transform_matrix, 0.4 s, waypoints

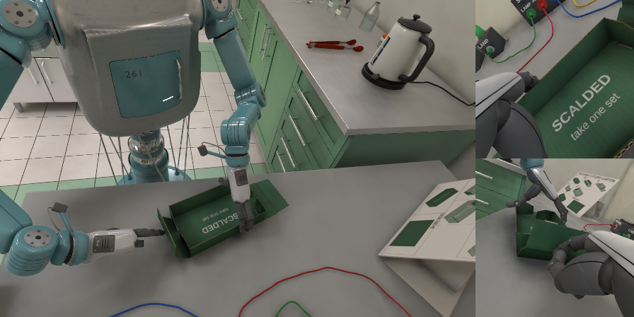R 488 -195 30, -20 42 -88, 53 81 26, 0, tips 33 78 95, 28 108 122, 5 40 64. L 519 66 28, -7 -6 -100, -99 16 6, 96, tips 15 36 107, 21 -132 106, 4 -130 109. Base. Camera 824 -227 695, -50 46 -74, 55 82 14
right matrix: -0.821 0.533 -0.205 0.488 0.419 0.805 0.420 -0.195 0.389 0.259 -0.884 0.030; gripper: 0.000; thumb: 0.033 0.078 0.095; index: 0.028 0.108 0.122; middle: 0.005 0.040 0.064
left matrix: -0.154 -0.985 -0.072 0.519 -0.986 0.158 -0.061 0.066 0.071 0.062 -0.996 0.028; gripper: 0.096; thumb: 0.015 0.036 0.107; index: 0.021 -0.132 0.106; middle: 0.004 -0.130 0.109
base: 0.000 0.000 0.000

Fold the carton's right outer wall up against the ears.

right matrix: -0.855 0.480 -0.195 0.493 0.395 0.847 0.355 -0.169 0.336 0.227 -0.914 0.045; index: 0.029 0.112 0.121; middle: 0.005 0.041 0.064
left matrix: -0.157 -0.986 -0.061 0.519 -0.985 0.161 -0.063 0.066 0.072 0.050 -0.996 0.023; thumb: 0.013 0.031 0.109; index: 0.021 -0.127 0.108; middle: 0.004 -0.130 0.108
